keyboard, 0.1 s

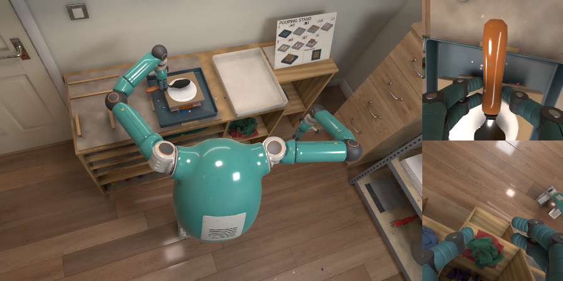R 682 1437 818, -1 100 0, -62 0 -78, 48, tips 0 -33 145, 12 32 146, -12 32 146. L -100 1305 976, 0 100 -5, -43 5 90, 20, tips 0 18 145, 12 -19 146, -12 -19 146. Base. Camera 1476, 11 88 46, 99 -13 0

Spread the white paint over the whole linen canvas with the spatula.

R> x1 L> d1 f1 e1 x15
